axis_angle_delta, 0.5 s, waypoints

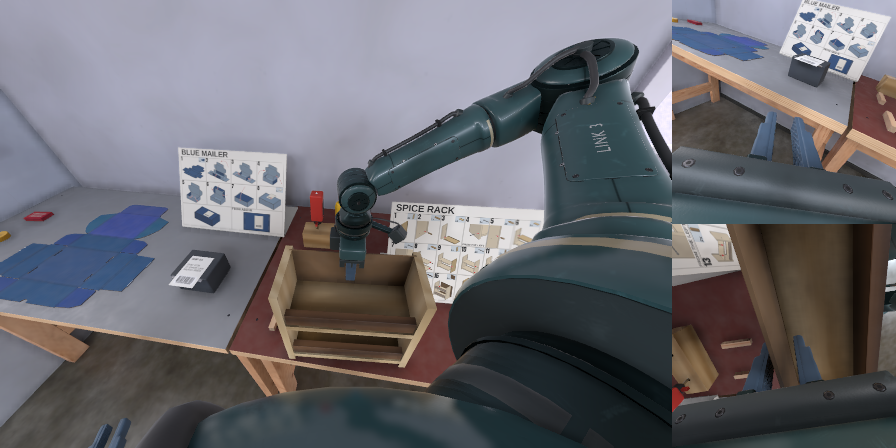R 362 -242 1005, 0 0 -100, -81 58 0, 25. L 378 272 851, 95 -24 -19, -25 -97 0, 20. Base. Head -31 40. Camera 102 -44 1414, 65 -40 -64, -52 -85 0

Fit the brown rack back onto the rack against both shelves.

right position: 0.0 0.0 3.5; rotation: 0.60 0.68 0.43 0.1; gripper: 4.1
left position: 0.0 0.0 0.0
base: 0.0 0.0 0.0
